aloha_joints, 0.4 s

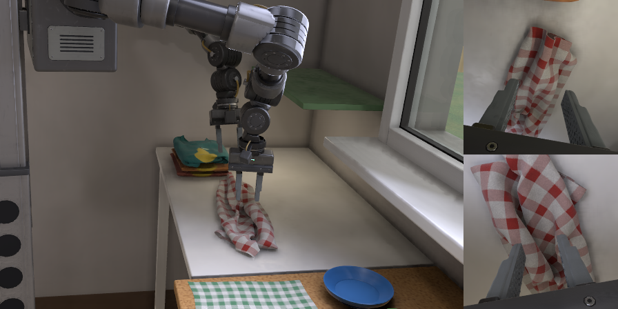R joints 82 26 -124 99 -54 -13 92, 462 -224 841, 1 0 -100, -93 36 -1, 38. L joints 81 16 -118 85 -42 -1 57, 526 66 869, 2 -32 -95, 98 -19 8, 50. Torso joints 847. Base. Camera -91 -1375 1386, 38 87 -32, 93 -37 8
[1.419, 0.277, -2.057, 1.490, -0.726, -0.011, 1.002, 0.46, 1.428, 0.462, -2.158, 1.729, -0.944, -0.230, 1.604, 0.34, 0.847, 0.000, 0.000, 0.000]

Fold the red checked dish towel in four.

[1.368, 0.386, -1.993, 1.572, -0.595, 0.005, 0.972, 0.46, 1.428, 0.633, -2.191, 1.787, -0.896, -0.254, 1.550, 0.34, 0.847, 0.000, 0.000, -0.001]
